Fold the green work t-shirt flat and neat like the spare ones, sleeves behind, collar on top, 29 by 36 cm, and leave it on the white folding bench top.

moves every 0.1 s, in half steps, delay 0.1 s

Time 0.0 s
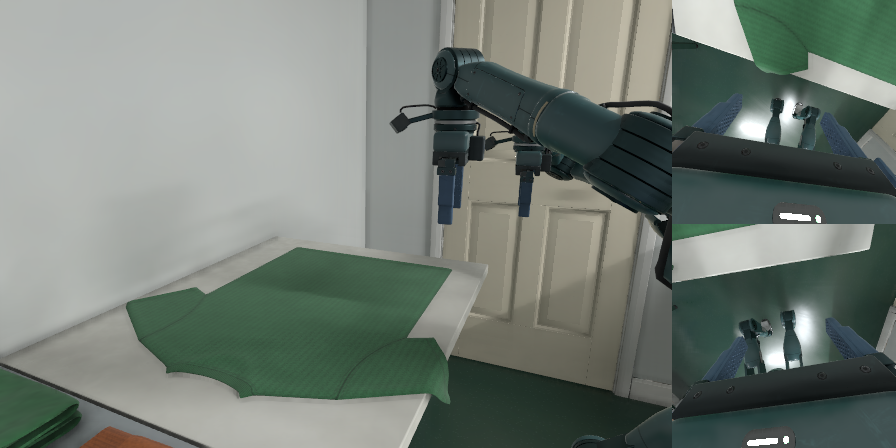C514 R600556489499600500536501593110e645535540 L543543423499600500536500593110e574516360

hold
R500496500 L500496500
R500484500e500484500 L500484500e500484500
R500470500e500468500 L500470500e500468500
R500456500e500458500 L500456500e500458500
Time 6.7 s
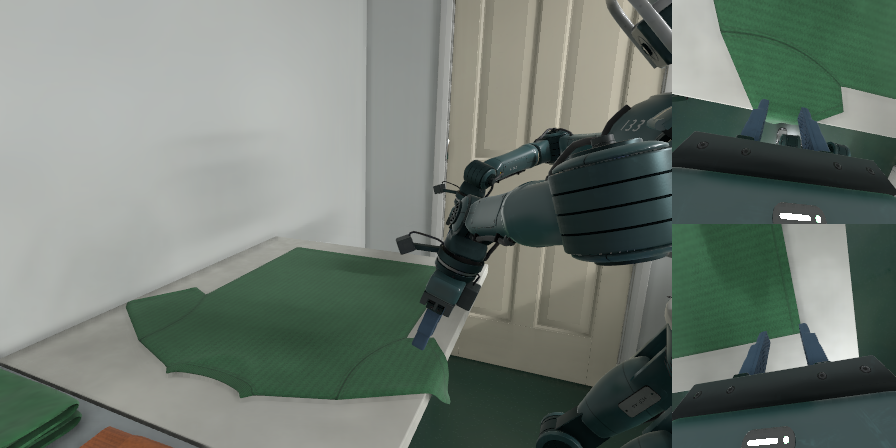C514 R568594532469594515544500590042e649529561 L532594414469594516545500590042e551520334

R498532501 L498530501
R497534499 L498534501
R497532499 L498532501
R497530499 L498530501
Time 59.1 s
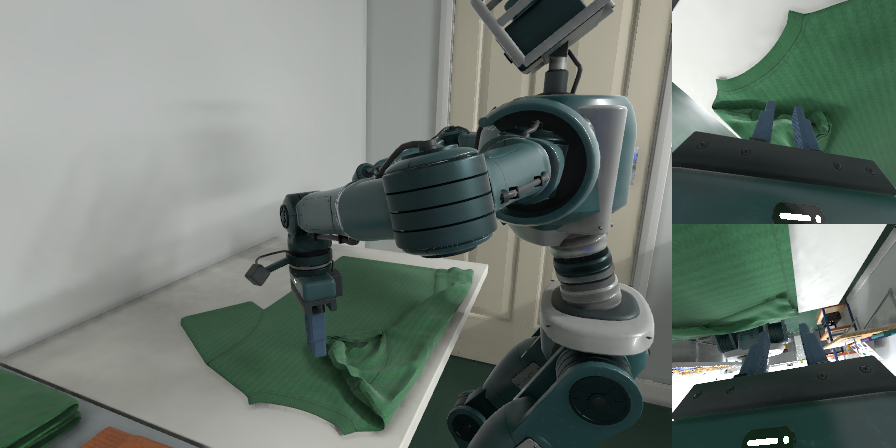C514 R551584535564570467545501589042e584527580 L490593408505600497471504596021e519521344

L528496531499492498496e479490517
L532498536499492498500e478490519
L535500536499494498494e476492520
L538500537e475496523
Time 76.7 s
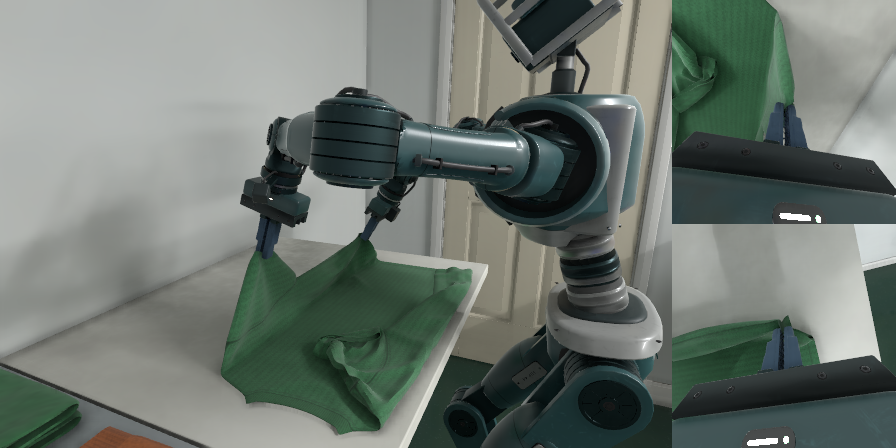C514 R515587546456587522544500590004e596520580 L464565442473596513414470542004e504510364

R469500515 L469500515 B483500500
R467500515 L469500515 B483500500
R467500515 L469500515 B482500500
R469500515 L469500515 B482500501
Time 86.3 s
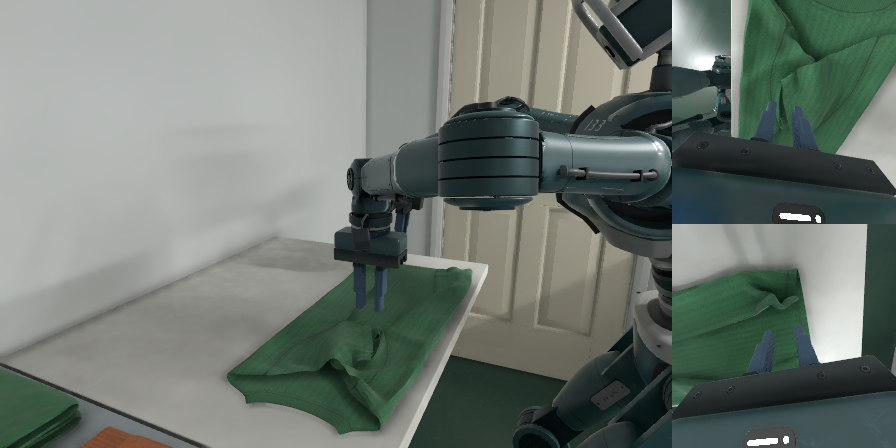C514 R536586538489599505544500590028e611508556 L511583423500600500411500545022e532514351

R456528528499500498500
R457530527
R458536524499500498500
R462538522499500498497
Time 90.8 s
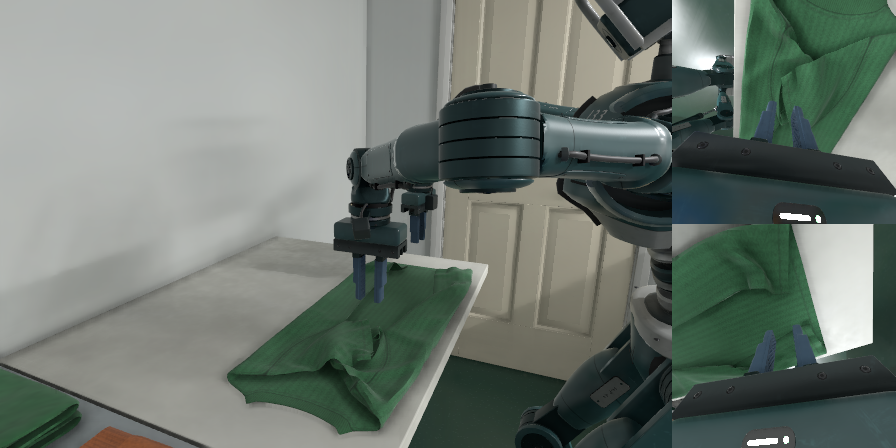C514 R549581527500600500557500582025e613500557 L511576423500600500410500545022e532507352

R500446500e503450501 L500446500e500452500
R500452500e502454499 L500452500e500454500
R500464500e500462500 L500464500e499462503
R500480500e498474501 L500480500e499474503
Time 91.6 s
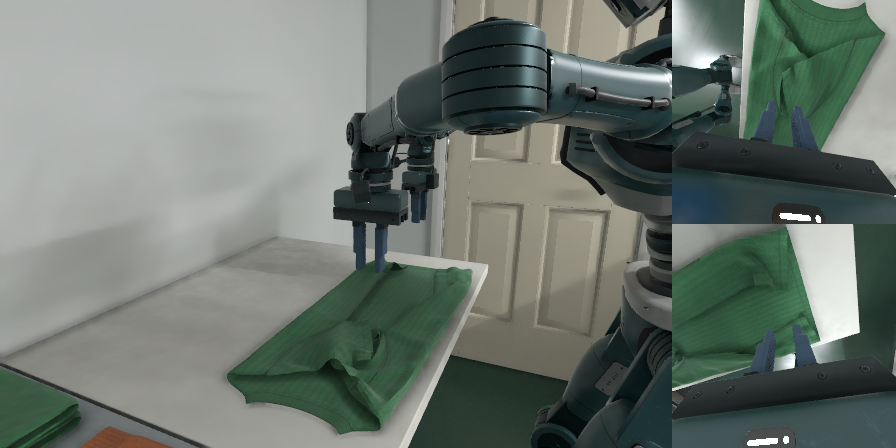C514 R549571527500600500557500582025e613489557 L511565423500600500411500545022e532496352

hold
B500501500
B500503499
B501506498
B501510498
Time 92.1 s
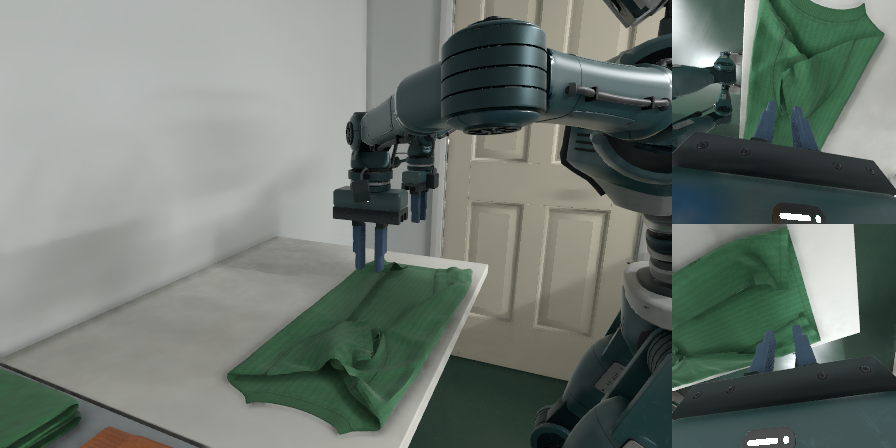C514 R549570526500600500557500582025e612489556 L511565422500600500411500545022e531496351

B502513497
B502516496
B503519495
B503521495
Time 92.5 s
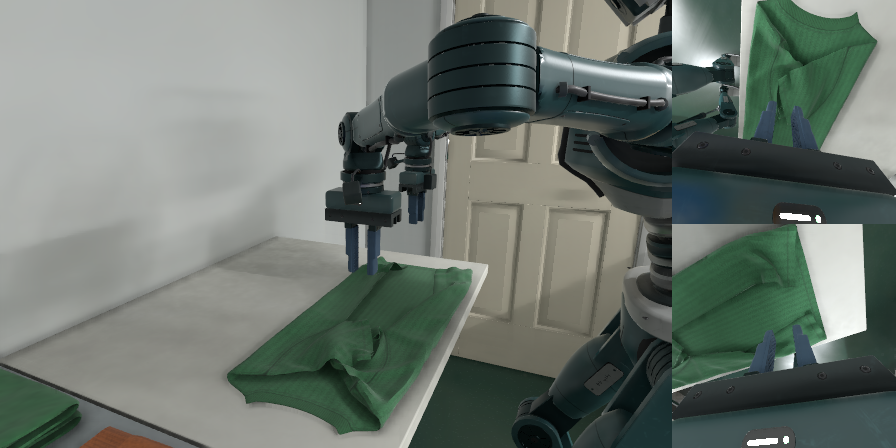C514 R546570522500600500558500581025e610489551 L507565418500600500411500546022e527496346

B503523494
B503526493
B504529493
B504531493
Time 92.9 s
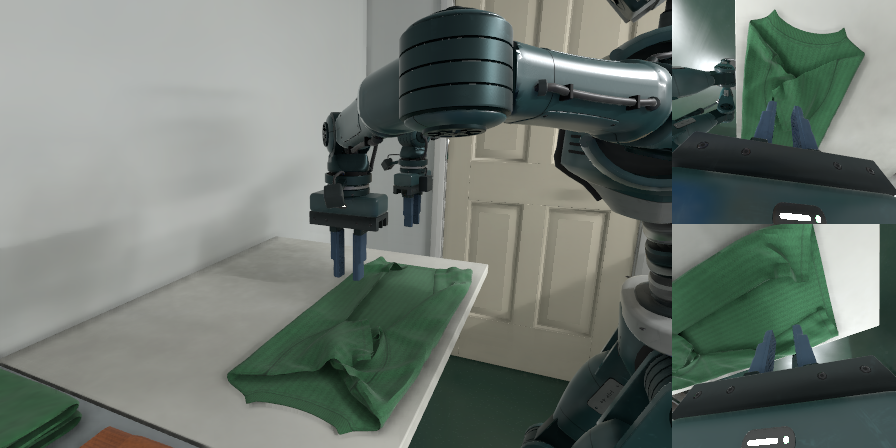C514 R541570514500600500560500580025e606489542 L500565411500600500412500548022e519496340

B504533492
B504534491
B505535491
B505537491
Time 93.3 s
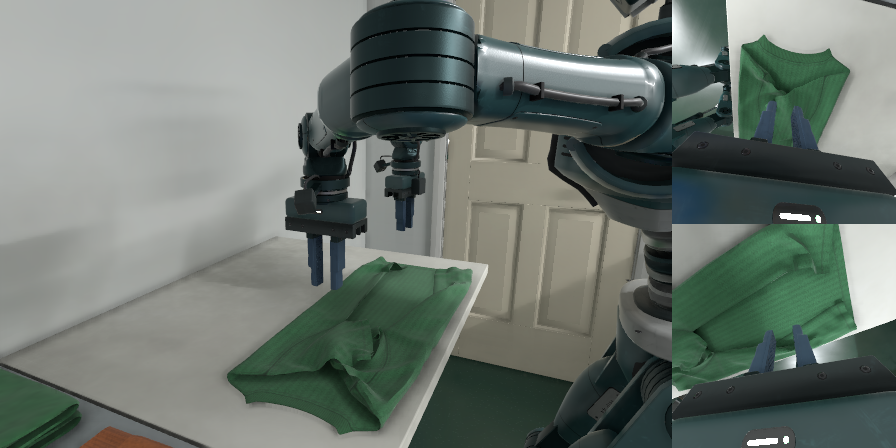C514 R535570505500600500562500579025e601489531 L491565402500600500413500550022e508496330

B505538490
B505539490
B506540490
B506540490
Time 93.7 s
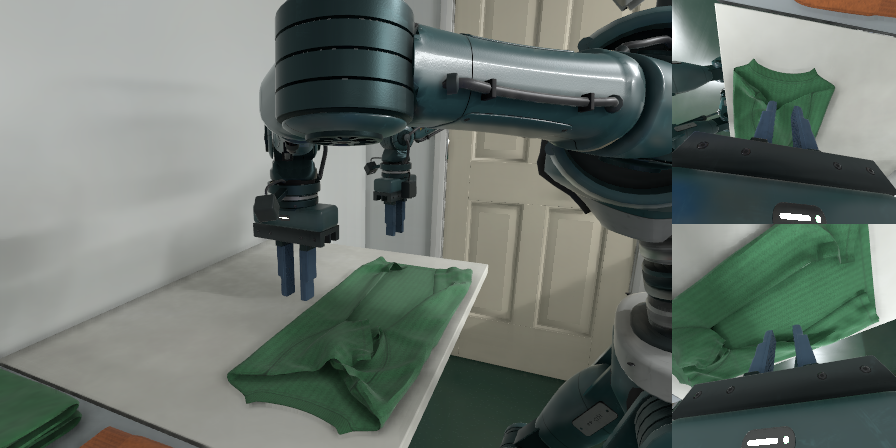C514 R528570494500600500564500577025e594489518 L481565393500600500415500552022e496496320

B506540490
B505541490
B505541490
B505540490
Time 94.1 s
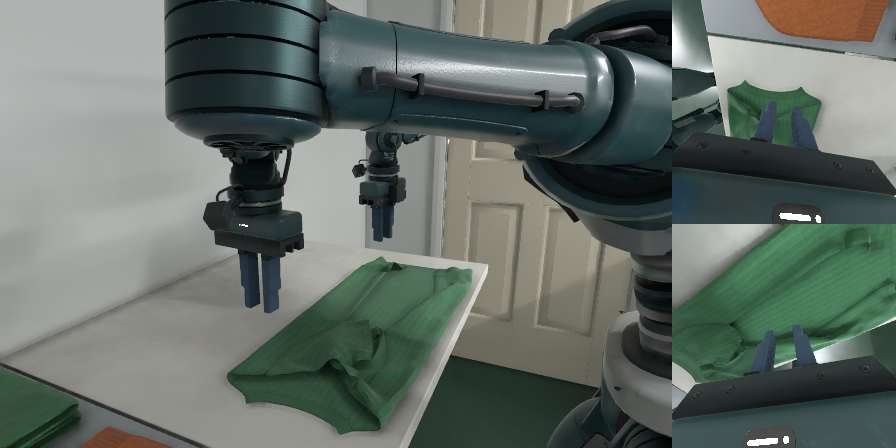C514 R520570483500600500566500575025e586489505 L470565383500600500416500555022e482496310

B505538490
B505537490
B505535491
B505534492
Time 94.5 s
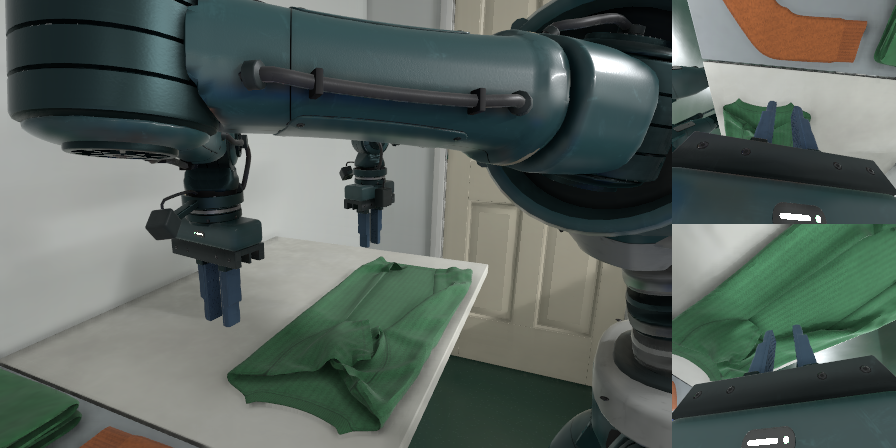C514 R512570473500600500568500573025e579489493 L459565375500600500418500557022e470496301

B505533492
B504531492
B504530492
B503527493
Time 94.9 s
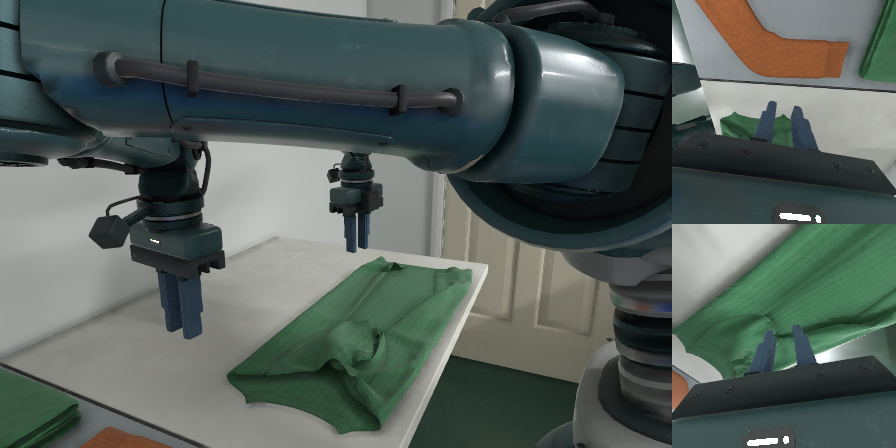C514 R505570464500600500570500571025e573489483 L450565368500600500419500559022e459496294

B503524494
B503521495
B503519496
B502516496
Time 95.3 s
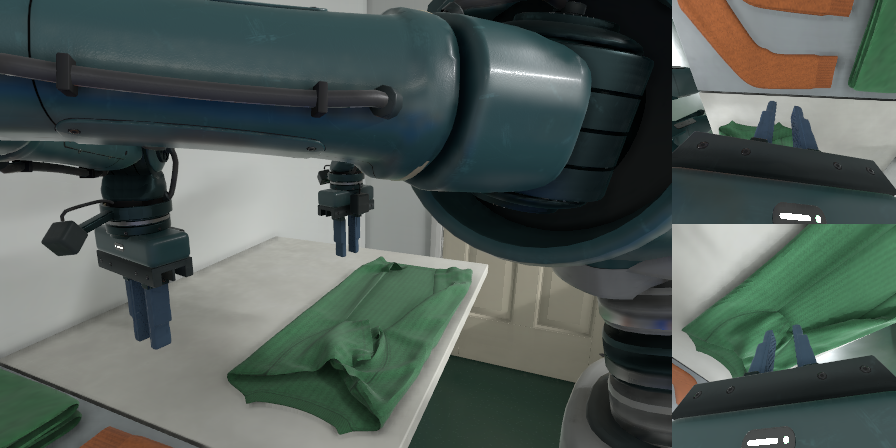C514 R500570459500600500571500570025e568489476 L444565363500600500420500560022e452496289

B501513497
B501510497
B501507498
hold
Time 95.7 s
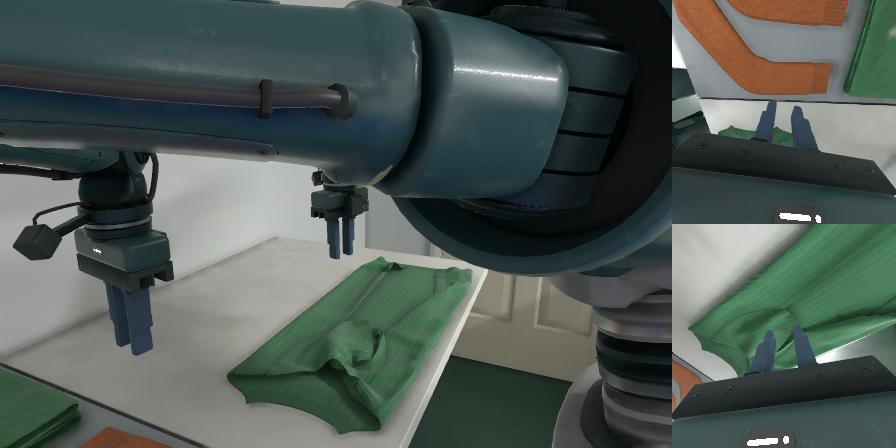C514 R498570456500600500572500570025e566489473 L441565361500600500421500561022e448496287

hold
hold
hold
hold
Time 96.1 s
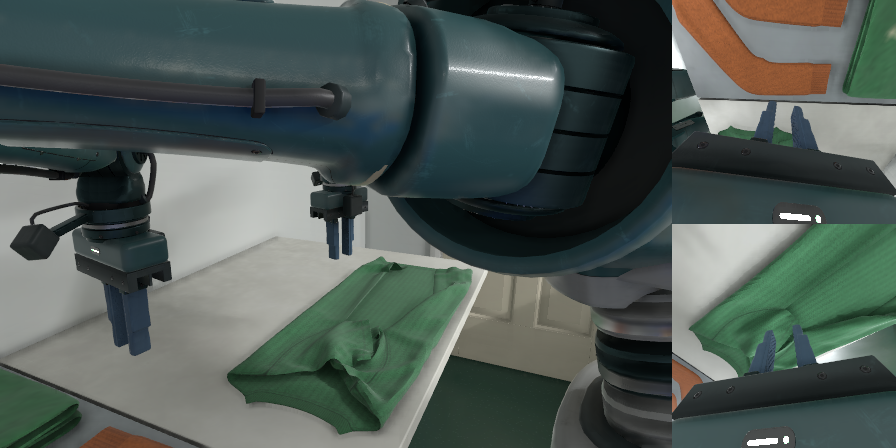C514 R498570456500600500572500570025e566489473 L441565361500600500421500561022e448496287

R504500489502506499503 L502504506502500499500
R509500478504512499500 L505508514505498496503
R512502469508516497500 L505512521506498495500
R513502463509518498500 L505514524508498497504
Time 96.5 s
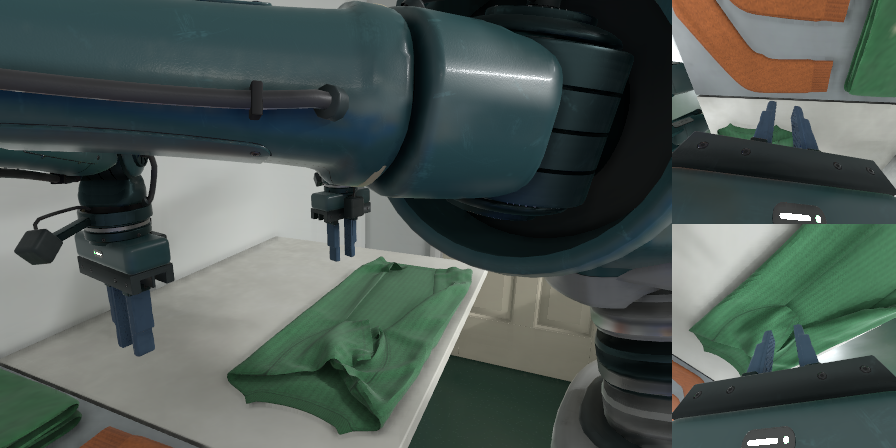C514 R500571452501600503577497564028e565487472 L442567363502600503420500560025e447497288

R515504457510520497500 L506516528509496496500
R518504450510524497505 L508518531511496494500
R518506444510528497500 L509520533511496494500
R519508441513528498500 L512522536510496493504
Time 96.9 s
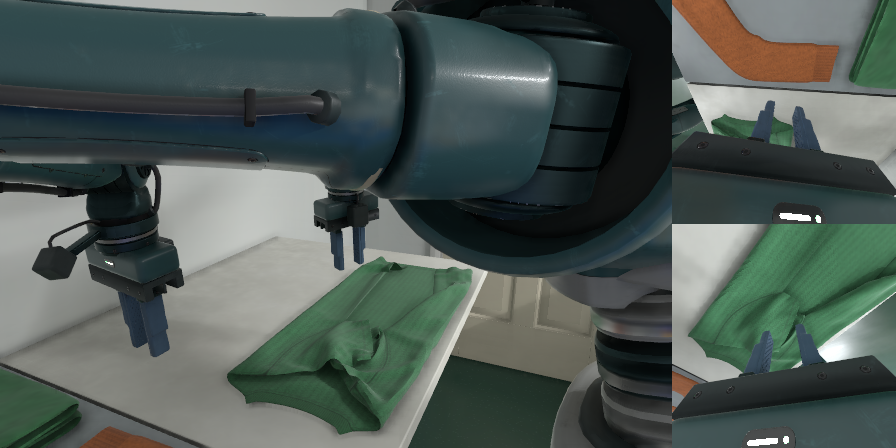C514 R503572442504599510587491549033e560485470 L443571369506599510419499558027e446500291

R518510437516530498500 L511522539511496492500
R517512435516532498505e441488461 L511524542514494492503
R516514431516534498500e438490456 L512526543517494493500
R515514429517534500500e434500452 L513526545516494491503
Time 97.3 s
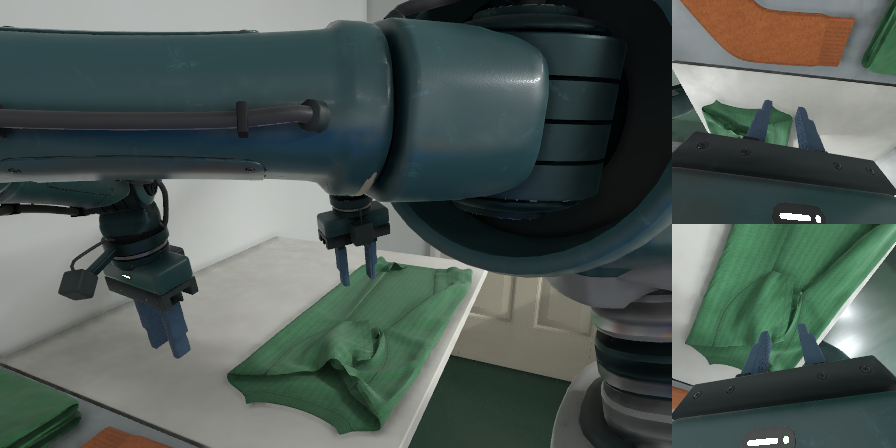C514 R507574428509597520595485527038e548483462 L446576378511597520416498555034e445503295

R514516428517534500500e432506446 L513526545514494492500
R510518430516534501504e435508439 L512526546514494492503
R508520427517534503500e434514432 L514528547516496491500
R506522431520530503500 L513526545516496491500
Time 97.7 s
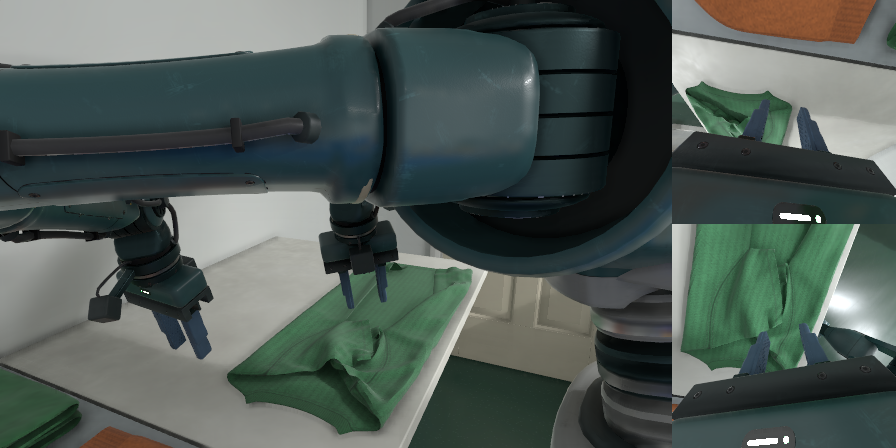C514 R509578412515594530599484501042e534484449 L449581388517594530414499552040e445508300

R506526431520530503500 L512526543514494492500
R504528435519528506503 L511526542514494492504
R502528436519526506500 L511524542514496492500
R500528440519524506500e463558440 L511522539512496493500
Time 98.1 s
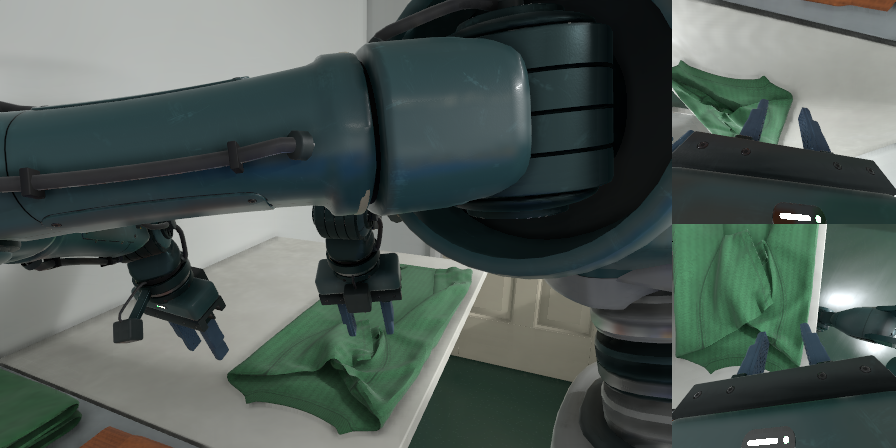C514 R510584398520590539597489478045e522490433 L452587397521589540412499548044e445514304

R500528446518522504500e473580457 L511520534511496494500
R499528451516520505500e483582463 L509518533511496494503e502508509
R498526457515516507500e488570464 L509516528509496496500e502516516
R499524461514514505503e491560464 L506514525508496497500e503522515
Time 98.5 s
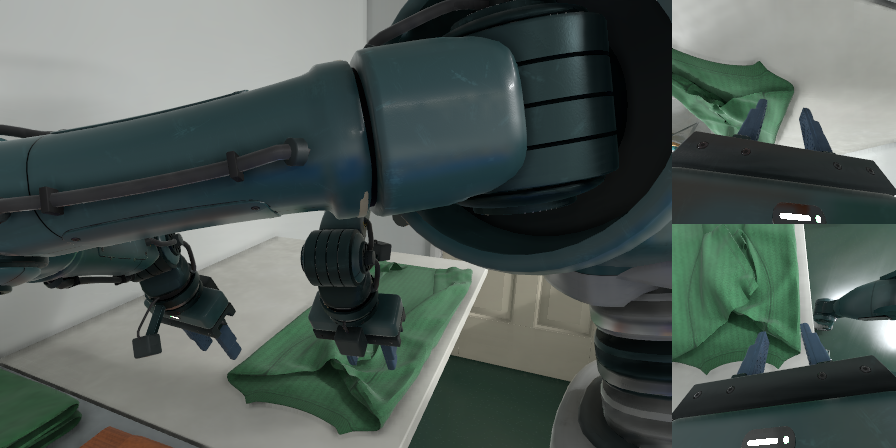C514 R509590387523585547593495463045e517507424 L454591404524585547411500546047e445517308

R499518468511512504500e494540465 L505512521506498495500e503516510
R499516476508510504500 L505510516505498496500
R498508487 L504506509503498498500
hold
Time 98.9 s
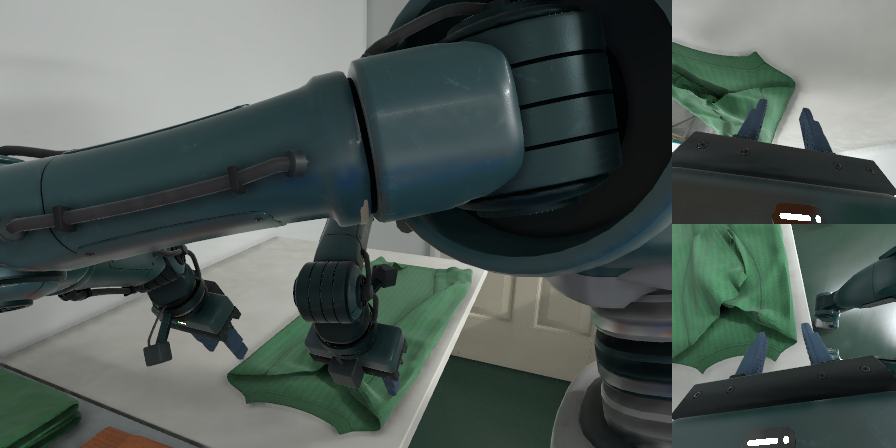C514 R509593382525583550590500456048e516513418 L455593407525583550410500544047e446520310

R500500500500500500500
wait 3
R500506500 L501508504
R501514502500500500497e504520505 L504514512
R505520504e507532510 L507522517
